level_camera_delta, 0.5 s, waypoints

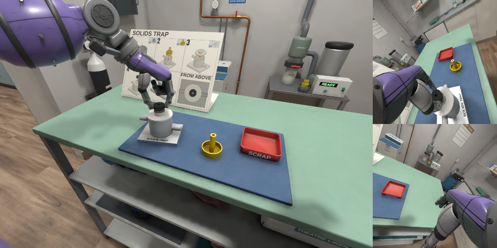R 249 109 97, 0 100 0, 73 0 68, 96, tips 15 -12 123, 21 106 124, 4 106 125, -13 107 122. L -77 211 411, -1 100 0, -97 -1 -22, 13, tips 15 -27 124, 16 -67 125, 6 -43 72, -10 -40 63. Head 22 34. Camera 326, 0 56 83, 100 0 0

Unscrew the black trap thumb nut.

R500500500 L500499499500389500487t501491498i501511497m500500495r500500495
